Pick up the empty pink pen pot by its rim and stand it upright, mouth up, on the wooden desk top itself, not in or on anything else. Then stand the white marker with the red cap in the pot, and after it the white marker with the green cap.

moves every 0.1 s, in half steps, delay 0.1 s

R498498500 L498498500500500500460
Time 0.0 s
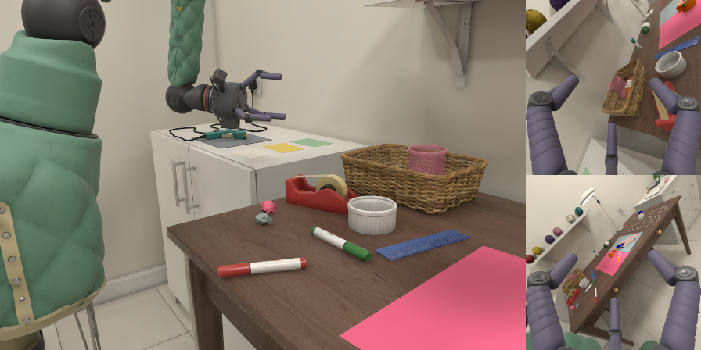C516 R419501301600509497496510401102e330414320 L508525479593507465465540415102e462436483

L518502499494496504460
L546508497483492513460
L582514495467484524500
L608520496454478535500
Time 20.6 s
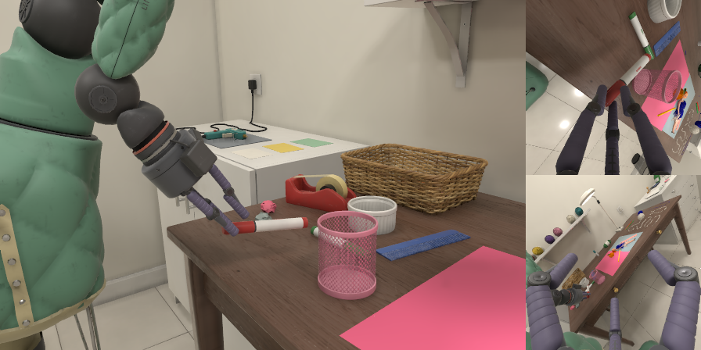C516 R419501301600509497496511401102e330414321 L487553394551583522573444540023e481420396

L520400497462414536500e413376669
L530408494456414535500e414412655
L539414490454416533500
L551422489450420529500
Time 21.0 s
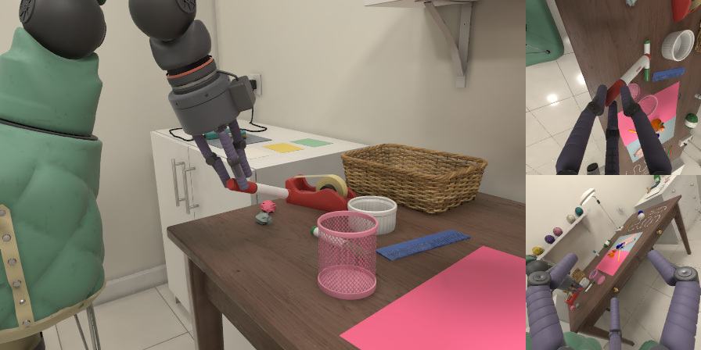C516 R419500301600509497496510401102e330414321 L490537394522596519551472581023e467402422

L559432489449422525500
L564444492449428521500
L566452492449432517500
L568460494451438515500
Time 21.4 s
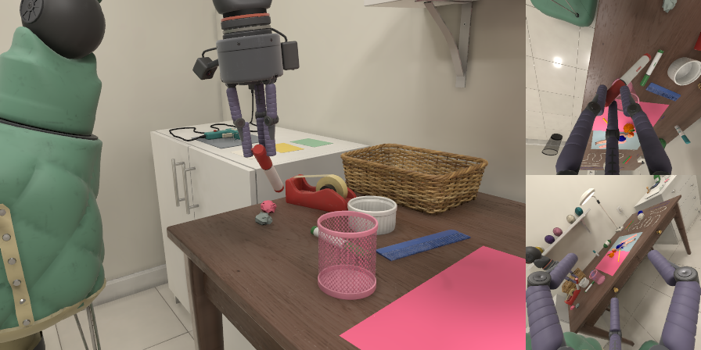C516 R419501301600509497496511401102e330414321 L500528392505600496513503599023e461397433

L568468494451444513500
L570474494450448509500
L568480494450450507500
L572484494450454505500
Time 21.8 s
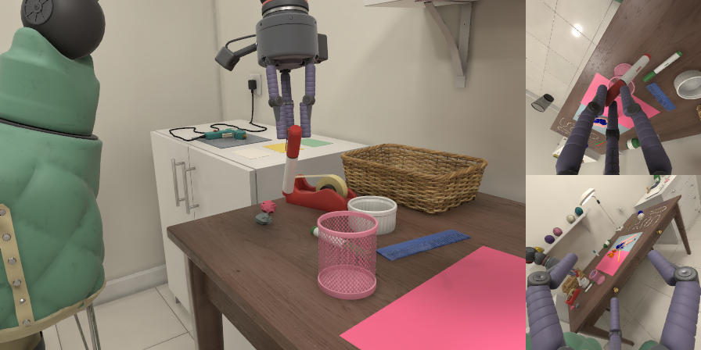C516 R419501301600509497496511401102e330414321 L512524391503595469481531593023e461398436

L572488494450458503500
L576490494450460501500e534532506
L580492494448462499500e537540508
L584494495448464497500e545548510
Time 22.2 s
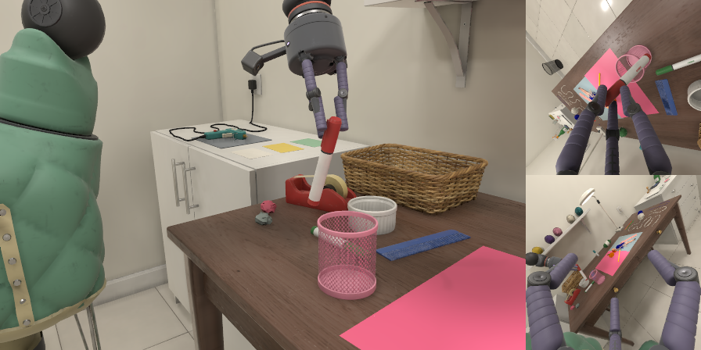C516 R419501301600509497496511401102e330414321 L524522390511583445460554574023e467402437

L580494496454470495500e553544511
L570496498462476494500e551538511
L546496499474486495500e535528508
L522496501486492497500
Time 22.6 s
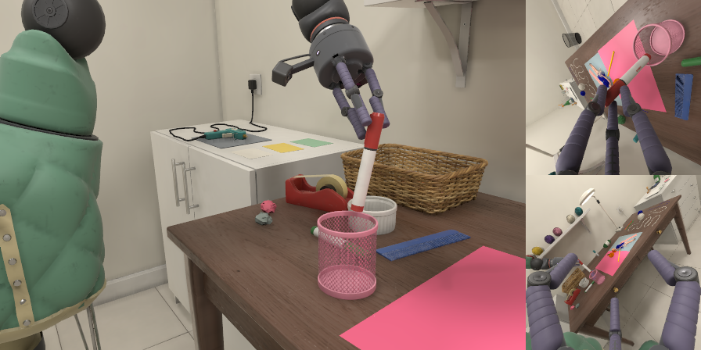C516 R419501301600509497496511401102e330414321 L537522389522568430452570553023e475408439

hold
hold
hold
hold
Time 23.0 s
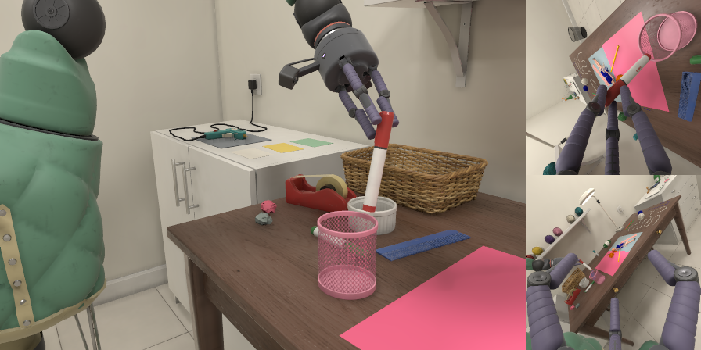C516 R419501301600509497496510401102e330414321 L538522389523566429452572551023e475409439

hold
hold
L496494498
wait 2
L496496500
hold
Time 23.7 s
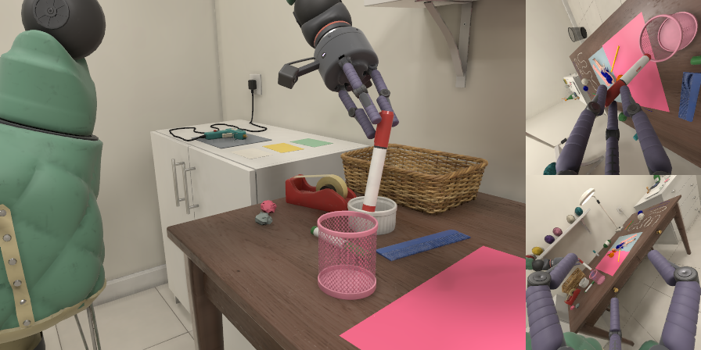C516 R419501301600509497496510401102e330414321 L537522389523566429452572551023e475409439

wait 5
L492526498
L488556495
L481584491
L481594491500500498500
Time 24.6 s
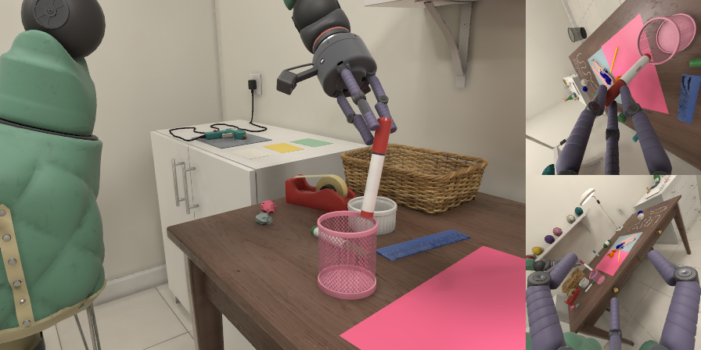C516 R419501301600509497496510401102e330414321 L536530388523566429452572551023e479413439

L481590491
L481580491
L486564493
L488548495502500500500
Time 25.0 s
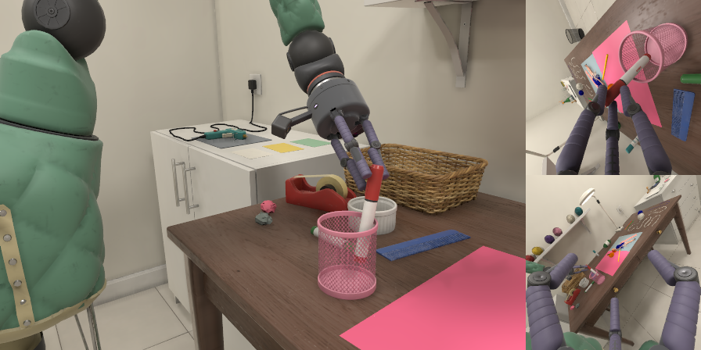C516 R419501301600509497496510401102e330414321 L533544386524566429452572551023e487423439

L492528498
L494512500
hold
hold
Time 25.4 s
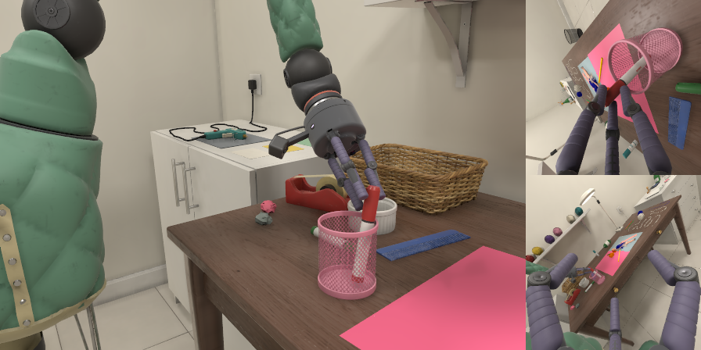C516 R419501301600509497496510401102e330414321 L533547386524565428453573551023e489425439

hold
L496506500502500502513
L496504500
hold
hold
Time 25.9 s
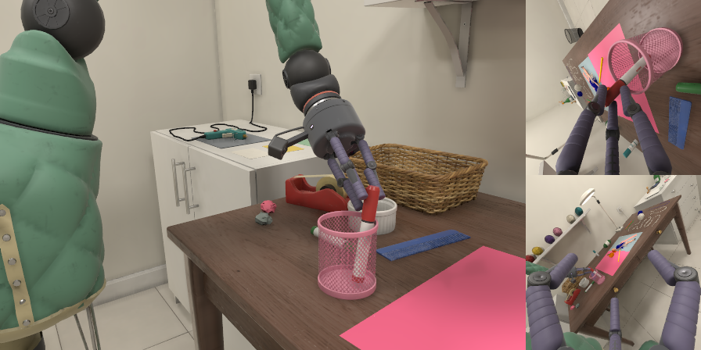C516 R419501301600509497496511401102e330414321 L533548386524566429453572551028e489426439

hold
hold
hold
hold
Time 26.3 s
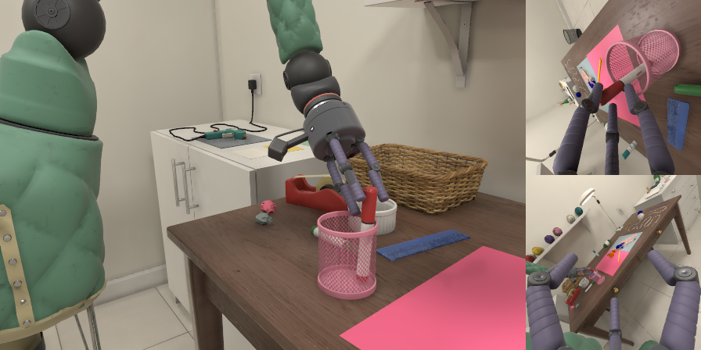C516 R419501301600509497496510401102e330414321 L533548386524566429453572551036e489426438

hold
L491476521500500500505
L484454543500498502500
L476442569497488510500
L469448590493474518500
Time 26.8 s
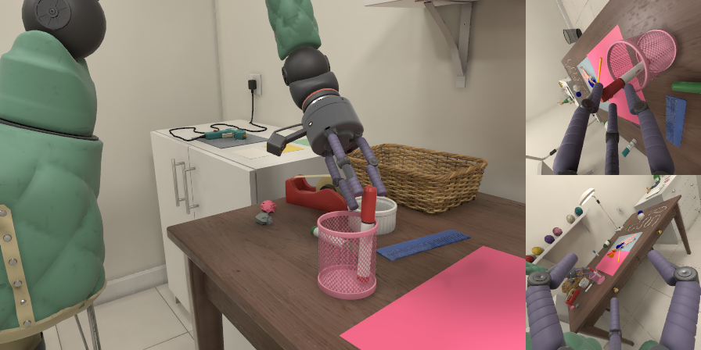C516 R419501301600509497496510401102e330414321 L531544390524566429452571551036e485421441

L466476606490458531500
L464504614488446539500
L464532614486438545500
L468552608486436545500
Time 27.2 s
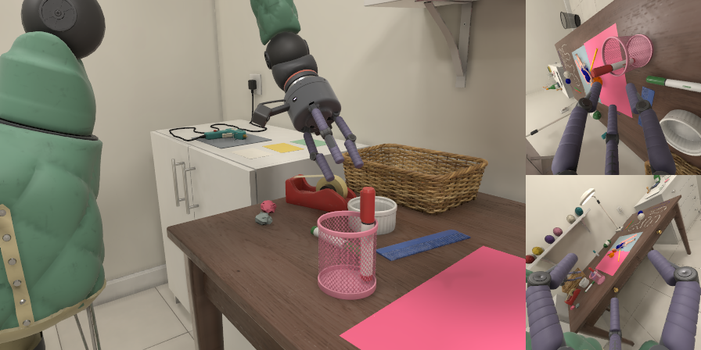C516 R419501301600509497496511401102e330414321 L526541408529567432430564532041e479418447

L471570594486438545500
L478580575488444541500
L487584551490452533500
L494582530491462527500
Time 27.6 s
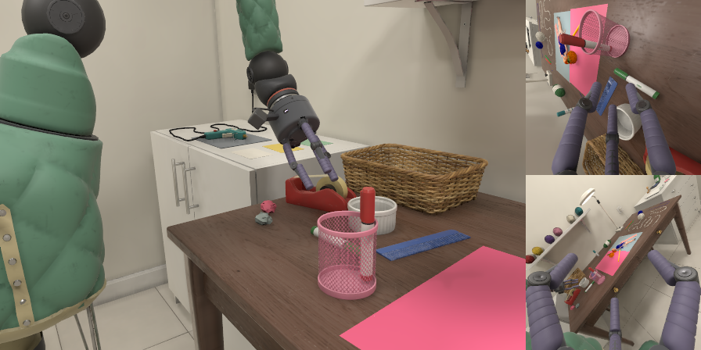C516 R419501301600509497496510401102e330414321 L522553422535570438410544500041e484426455

L497572512495474518500
L500558504499484512500
L500536500
hold
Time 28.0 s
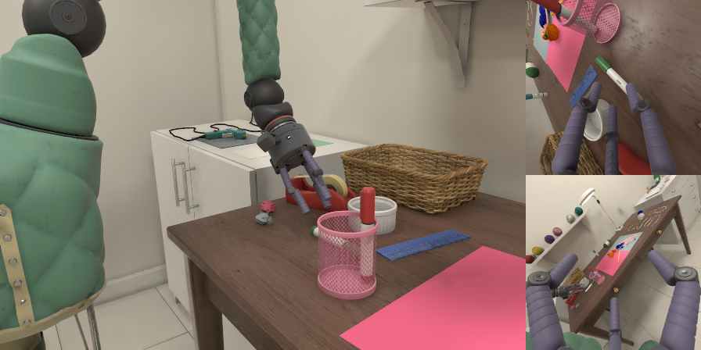C516 R419501301600509497496510401102e330414321 L522565425536572441407534485041e489435457

hold
L498498500
hold
hold
L500514498498500498500
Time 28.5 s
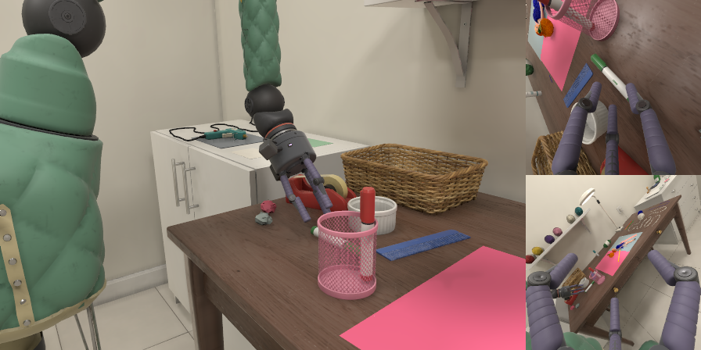C516 R419501301600509497496510401102e330414321 L522566425536572441407534484041e489436457

L500530496
L500540496
L500538496500500498500
L500524498
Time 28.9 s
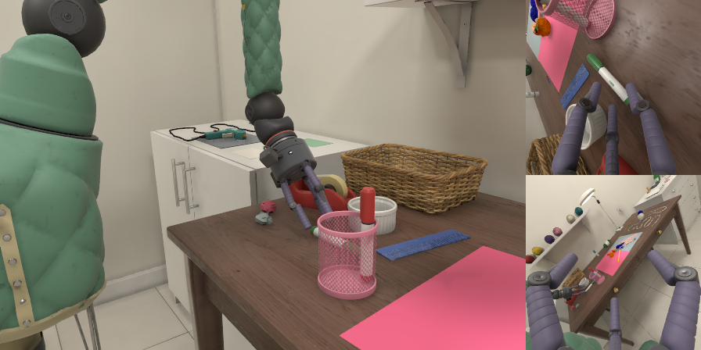C516 R419501301600509497496510401102e330414321 L522571424537572441407534484041e492442459

hold
hold
hold
L498498500500500500472
L498500500
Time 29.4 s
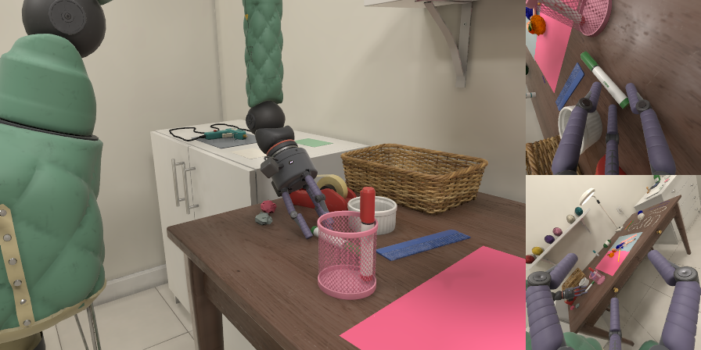C516 R419501301600509497496510401102e330414321 L523574424537571441408535484041e492443459

hold
hold
hold
hold
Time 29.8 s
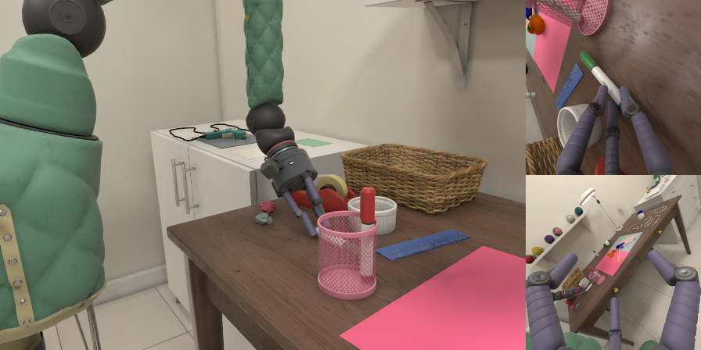C516 R419501301600509497496510401102e330414321 L523574424537571441408535484020e493444459

hold
hold
L496466496500498500490
L496434492498494504500
L495406490491480519500
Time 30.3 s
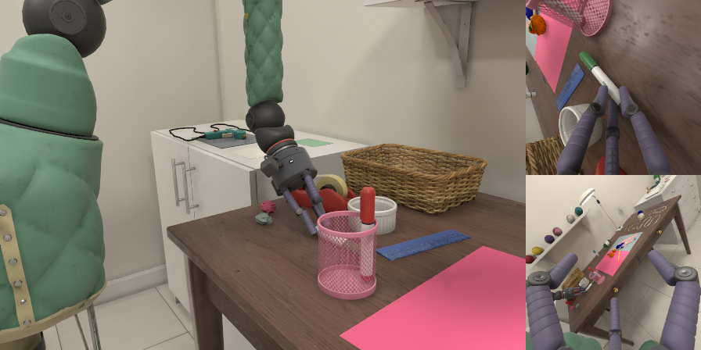C516 R419501301600509497496510401102e330414321 L522570423537572441408534483020e491440458

L495398488482462533500
L497396486473446550500
L495396486469434558500
L495400482466430564500
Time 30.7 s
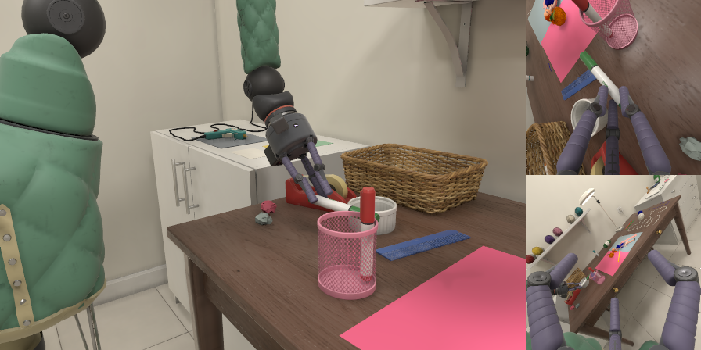C516 R419501301600509497496510401102e330414321 L522554421536573442411508455019e484423453

L493404478466426566500
L492410470464424566500
L492416464466424566500
L492422458466424566500
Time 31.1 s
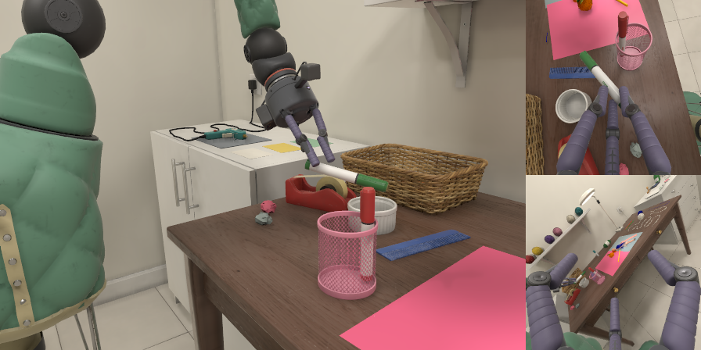C516 R419501301600509496496510401102e330414321 L521539417533575442442468425019e475410447

L491428452464424568500
L489436445464424568500
L488444437464422568500
L486452429466424566500
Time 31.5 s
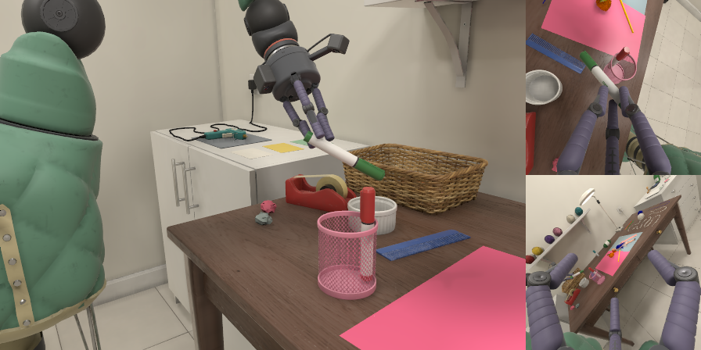C516 R419501301600509496496510401102e330414321 L520528408529575441496439421019e467402442

L486460421466424566500
L485468417466426564500e475490481
L485476413465428562500e485494485
L483484413469434558500e497500486
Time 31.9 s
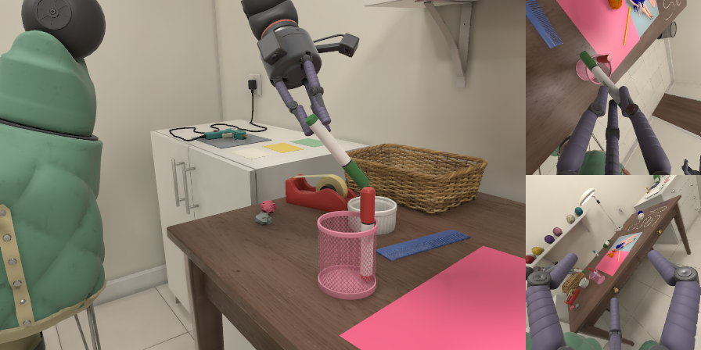C516 R419501301600509496496511401102e330414321 L518523394527574439551435444019e462400439

L483490417473442552500e503504486
L486496427478452541500e513504487
L489498441482464531500e511504489
L492498460489478519500
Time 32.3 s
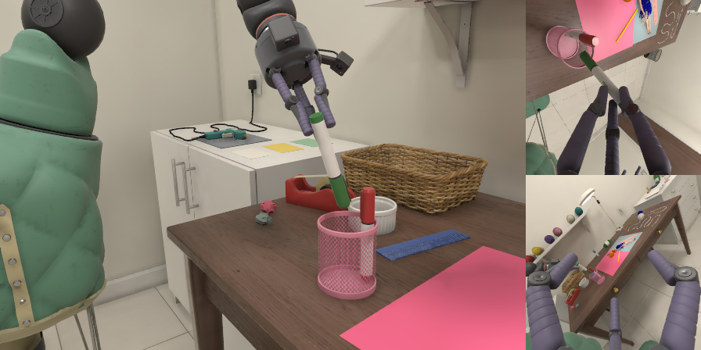C516 R419501301600509496496510401102e330414321 L516522381526573437579446472019e463400437

hold
hold
hold
hold
hold
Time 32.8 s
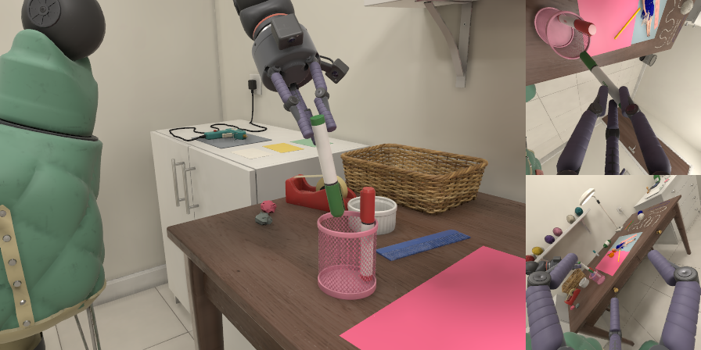C516 R419501301600509497496510401102e330414321 L516522378527572436583449476019e464400436

hold
L500498502
hold
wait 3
L502526504
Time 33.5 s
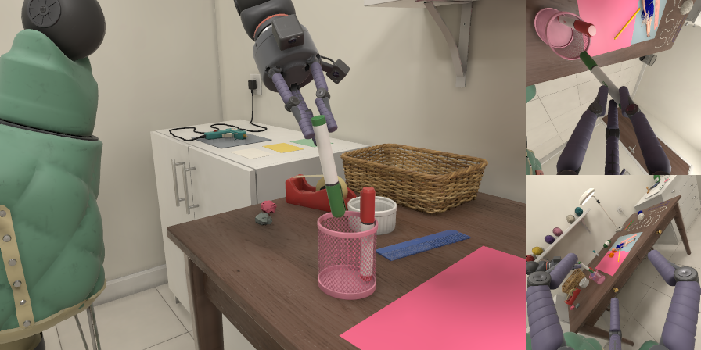C516 R419501301600509497496511401102e330414321 L516522378527572436583449476019e464400436

L508556508500498502500
L515584509
L519594511
L517592511
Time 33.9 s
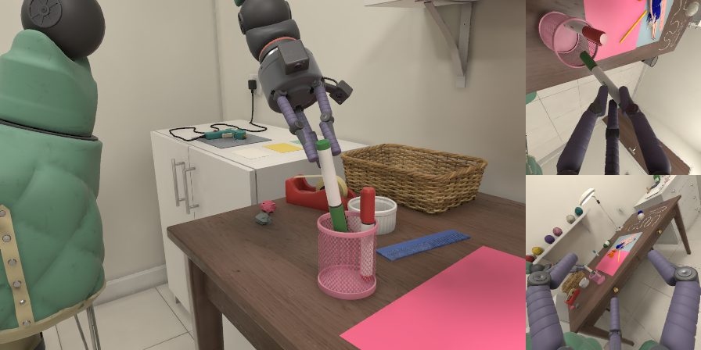C516 R419501301600509497496511401102e330414321 L518534379526572436583450477019e475408435

L513582511
L511566509
L508550508
L504530506
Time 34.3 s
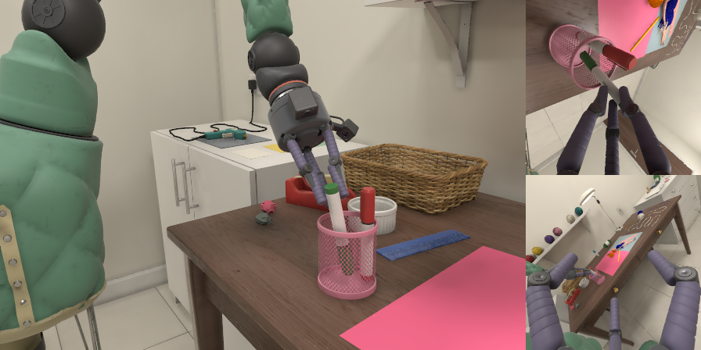C516 R419501301600509497496510401102e330414321 L520547380526572436583450477019e486418435

hold
L498502500
hold
hold
hold
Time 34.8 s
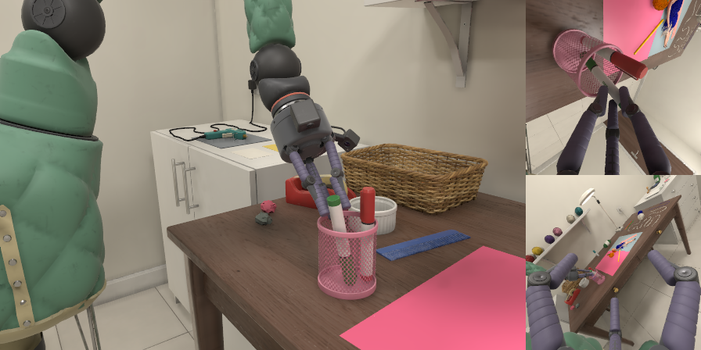C516 R419501301600509497496510401102e330414321 L521549381526573436583450477019e487420435

L498496502500500500516
hold
hold
hold
hold
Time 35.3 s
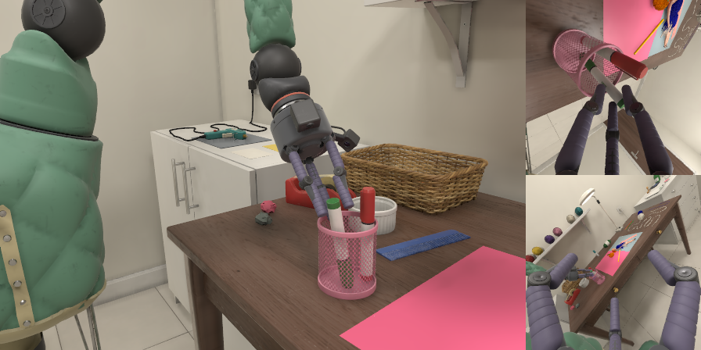C516 R419501301600509497496510401102e330414321 L521549381526573436583450477036e487420435

hold
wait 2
L491476517500500500516
L484454535
L479430559498494498500
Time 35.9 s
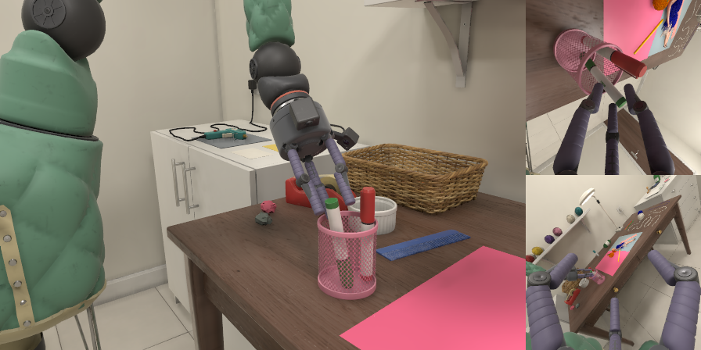C516 R419501301600509497496511401102e330414321 L520546383526573436583450477036e485417436

L478422581498486498500
L482426601496474498500
L489436619496464498500
L495448628494456496500
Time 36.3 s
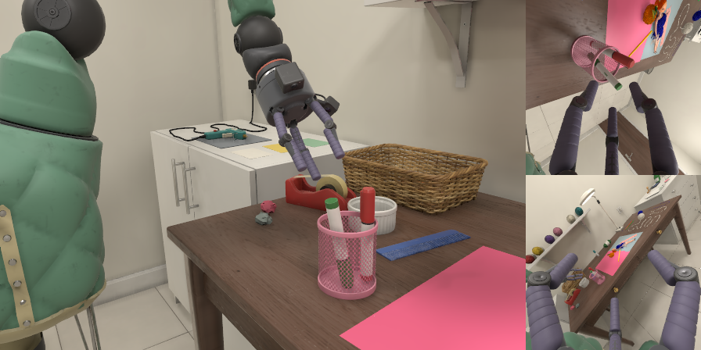C516 R419501301600509497496510401102e330414321 L517534398535571439585448489052e471407441

L499458634494450496500
L501464630496452496500e444478505
L503468622496456496500
L502470610498464496500
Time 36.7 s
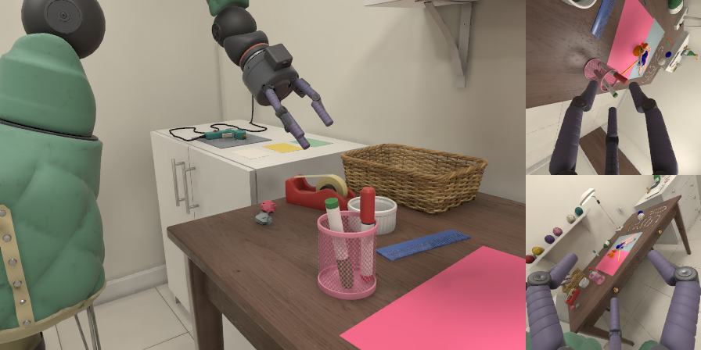C516 R419501301600509497496510401102e330414321 L517528420552568448583446513052e461403443

L501476594498472498500
L500484564
L500490534500492500500
L499496512500496500500
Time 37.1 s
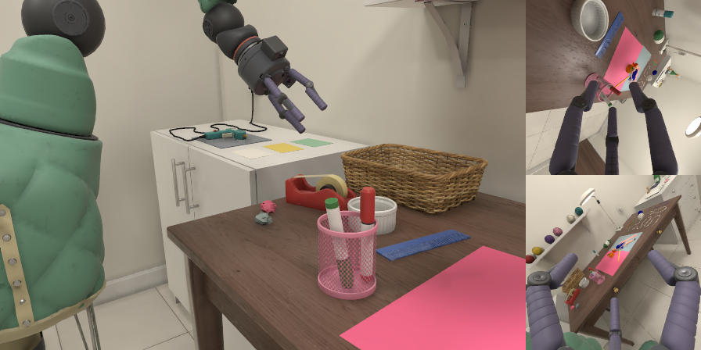C516 R419501301600509497496510401102e330414321 L517525432558567454581446524052e459401444

hold
hold
hold
hold
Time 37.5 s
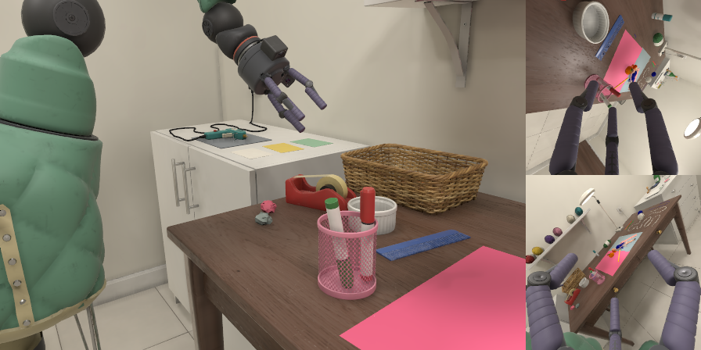C516 R419501301600509497496511401102e330414321 L517525432559567455581446524052e459401443

hold
hold
hold
hold
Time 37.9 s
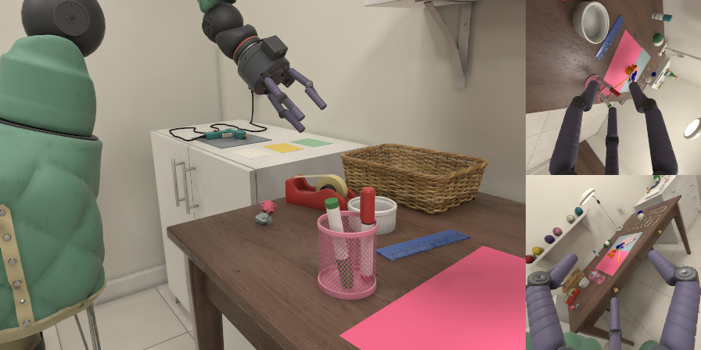C516 R419501301600509497496510401102e330414321 L517525432559567455581446524052e459401443

hold
hold
hold
hold
